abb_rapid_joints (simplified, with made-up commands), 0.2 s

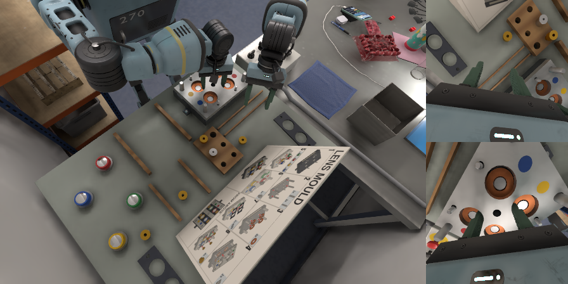R joints 122 2 -96 90 -86 84 -66, 441 74 50, 1 0 -100, -43 -90 0, 61. L joints 112 36 -77 93 81 -75 11, 610 128 102, 30 -30 -91, -71 -71 0, 58. Torso joints 387. Base. Camera 837 -252 712, -29 27 -92, 57 82 6
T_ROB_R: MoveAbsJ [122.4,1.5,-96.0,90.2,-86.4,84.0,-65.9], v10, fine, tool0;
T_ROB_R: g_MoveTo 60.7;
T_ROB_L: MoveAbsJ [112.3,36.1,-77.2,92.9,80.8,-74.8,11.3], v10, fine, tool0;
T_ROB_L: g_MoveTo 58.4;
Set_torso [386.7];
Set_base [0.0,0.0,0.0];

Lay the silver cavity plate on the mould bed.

T_ROB_R: MoveAbsJ [122.7,1.5,-95.7,90.3,-86.1,84.3,-65.9], v20, fine, tool0;
T_ROB_R: g_MoveTo 49.9;
T_ROB_L: MoveAbsJ [112.3,36.2,-77.2,93.1,80.8,-74.7,11.4], v10, fine, tool0;
Set_base [0.1,-0.1,0.0];
